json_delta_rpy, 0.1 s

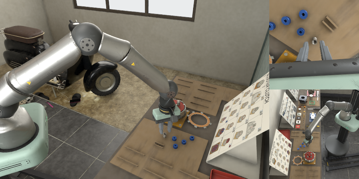R 636 -106 830, 1 0 -100, -100 8 0, 28. Base. Camera 289 -691 1506, 28 78 -56, 94 -35 -3

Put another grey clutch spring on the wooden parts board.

{"arm": {"position": {"x": 4.5, "y": 6.4, "z": 17.9}}}
